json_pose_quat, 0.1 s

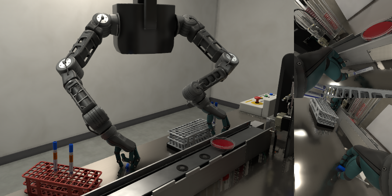R 582 -248 865, 1 2 -100, 45 89 2, 28, tips 15 25 124, 24 68 125, 6 68 126, -10 40 66. L 524 192 921, 3 14 -99, -63 -77 -12, 23, tips 15 -28 124, 21 -66 126, 4 -66 125, -12 -66 122. Base. Camera 1466 -450 1398, -91 29 -28, 30 95 1
{"right": {"position": [0.582, -0.248, 0.865], "rotation": [0.004, 0.230, 0.973, 0.011], "gripper": 0.028, "thumb": [0.015, 0.025, 0.124], "index": [0.024, 0.068, 0.125], "middle": [0.006, 0.068, 0.126], "ring": [-0.010, 0.040, 0.066]}, "left": {"position": [0.524, 0.192, 0.921], "rotation": [0.070, -0.940, 0.332, 0.010], "gripper": 0.023, "thumb": [0.015, -0.028, 0.124], "index": [0.021, -0.066, 0.126], "middle": [0.004, -0.066, 0.125], "ring": [-0.012, -0.066, 0.122]}, "base": [0.000, 0.000, 0.000]}

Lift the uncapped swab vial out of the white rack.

{"right": {"position": [0.581, -0.248, 0.863], "rotation": [0.003, 0.230, 0.973, 0.012], "gripper": 0.030, "thumb": [0.015, 0.023, 0.125], "ring": [-0.010, 0.040, 0.065]}, "left": {"position": [0.523, 0.195, 0.917], "rotation": [0.072, -0.943, 0.324, 0.012], "thumb": [0.015, -0.027, 0.124]}}
